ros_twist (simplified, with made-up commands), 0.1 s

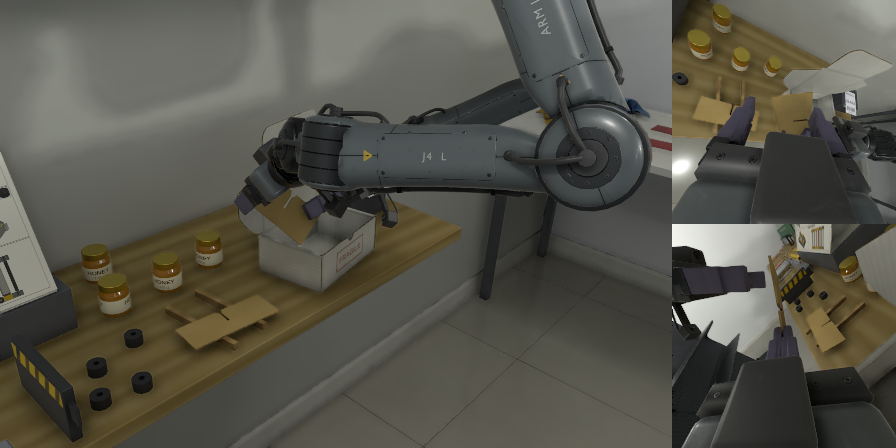R 301 129 189, 26 95 -18, 79 -32 -52, 1. L 329 218 254, 68 -41 -61, -24 -91 34, 78. Base. Camera -240 935 660, 46 -76 -46, -85 -53 3

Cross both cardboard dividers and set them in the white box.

right_twist: {linear: {x: -0.036, y: -0.175, z: -0.049}, angular: {x: -0.76, y: -0.28, z: 0.69}}
right_gripper: {position: 0.000}
left_twist: {linear: {x: 0.008, y: -0.012, z: -0.115}, angular: {x: 0.52, y: 0.01, z: -0.86}}
left_gripper: {position: 0.078}
cmd_vel: {linear: {x: 0.000, y: 0.000}, angular: {z: 0.00}}
